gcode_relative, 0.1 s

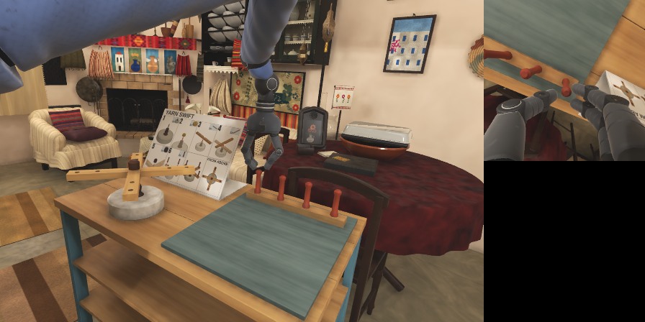R 897 -37 144, 0 0 -100, -55 83 0, 23, tips 0 -24 176, 15 22 178, -15 22 178. Base. Camera 188 -628 446, 69 66 -31, 70 -71 5

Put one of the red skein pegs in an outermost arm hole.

G91 G1 X0.6 Y-0.2 Z-12.8 A0.2 B-0.6 C0.0 S21.9
M100 (thumb) 0.0 -1.3 2.0
M100 (index) 0.0 0.1 1.0
M100 (middle) 0.0 1.2 1.2
